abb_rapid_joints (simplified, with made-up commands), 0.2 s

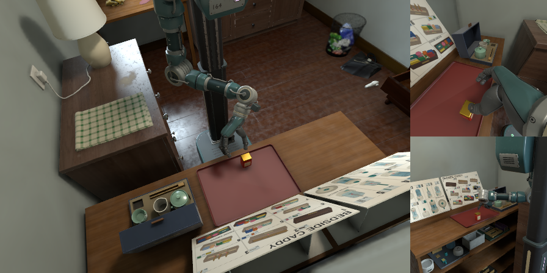R joints -1 8 -40 97 -44 -92 140, 442 -94 115, 57 2 -82, 4 -100 0, 59, tips 15 10 125, 24 84 125, 6 84 125, -10 40 66, -21 39 59. Torso joints 901. Base. Camera 884 -289 902, -58 10 -81, 33 94 -11
MoveAbsJ [-0.9,8.2,-40.4,96.6,-43.6,-91.5,139.6], v10, fine, tool0;
g_MoveTo 59.1;
Set_thumb [15.5,9.7,124.6];
Set_index [23.8,83.9,125.3];
Set_middle [6.4,83.7,125.1];
Set_ring [-9.7,40.3,66.0];
Set_little [-21.3,38.7,59.4];
Set_torso [900.8];
Set_base [0.0,0.0,0.0];

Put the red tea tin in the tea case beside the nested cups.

MoveAbsJ [-0.3,3.3,-41.6,91.3,-46.8,-93.2,144.1], v200, fine, tool0;
g_MoveTo 58.9;
Set_thumb [15.5,9.9,124.6];
Set_index [23.7,84.1,125.3];
Set_middle [6.4,83.3,125.2];
Set_ring [-9.8,40.4,65.8];
Set_little [-21.0,38.8,59.0];
